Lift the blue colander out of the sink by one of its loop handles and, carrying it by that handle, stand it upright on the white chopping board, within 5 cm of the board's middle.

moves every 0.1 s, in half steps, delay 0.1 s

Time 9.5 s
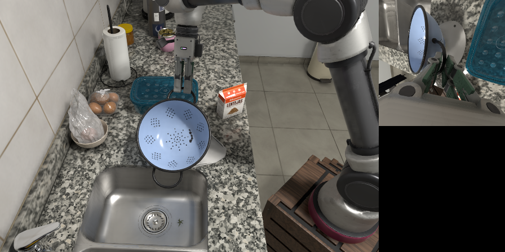C546 R497638424494593463514538591012

R509536542532500496500
R509542540532500496500
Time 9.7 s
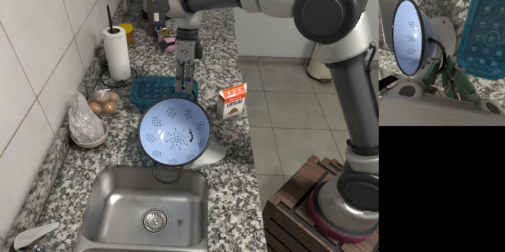C546 R498643429496596473515527595014

R509546538532500496500
R508544532526500498500
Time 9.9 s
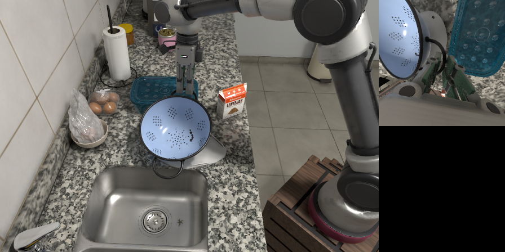C546 R498647434498599483515517597015

R506540526520500498500
R504534518514500498500
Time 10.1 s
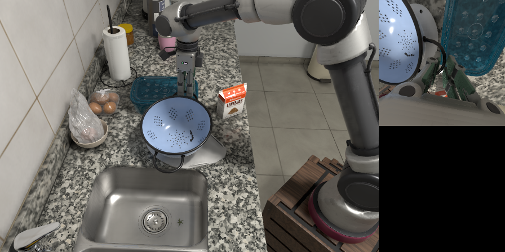C546 R499653438499600493516508598016

R504526512510498500500
R504516508
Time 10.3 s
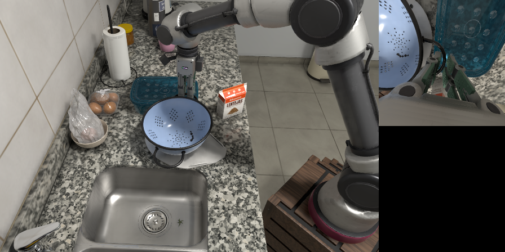C546 R499657440500600498516502599016

R504508504
R502504502
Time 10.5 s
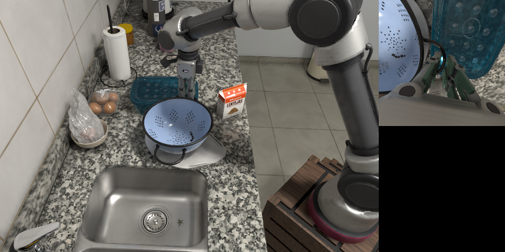C546 R500659441499600500515500599015

hold
R502500498500502498500
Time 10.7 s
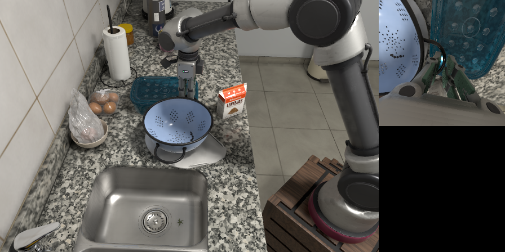C546 R500660442499600500515500599015

R502498498
hold
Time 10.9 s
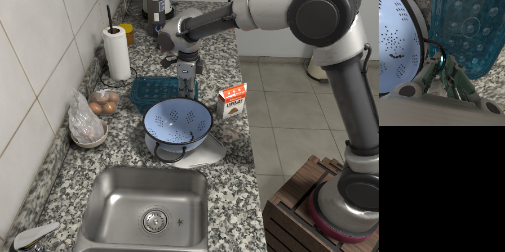C546 R500660442500600500516500599015

R502500498500500500517
hold
